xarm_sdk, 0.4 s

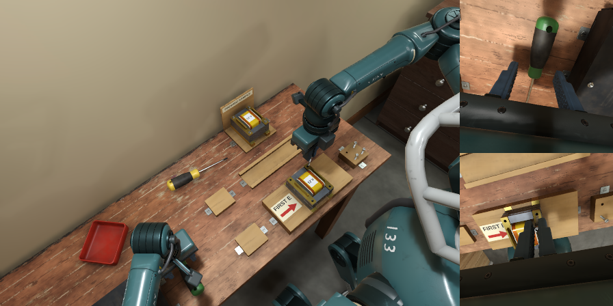R 376 -75 128, 0 1 -100, -1 -100 -1, 8. L 380 346 59, -1 -1 -100, 1 100 -1, 54. Base. Camera 143 298 787, 47 -28 -84, -61 -78 -9
right.set_servo_cartesian([376.0, -74.8, 128.1, -179.7, 0.2, -0.4])
right.set_gripper_position(61)
left.set_servo_cartesian([379.9, 346.1, 59.2, -179.1, -0.8, 179.4])
left.set_gripper_position(420)
base.move(0.0, 0.0, 0.0)

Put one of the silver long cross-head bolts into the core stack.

right.set_servo_cartesian([376.8, -74.9, 118.2, -179.4, 0.5, -0.4])
right.set_gripper_position(0)
base.move(-0.2, -0.1, 0.0)
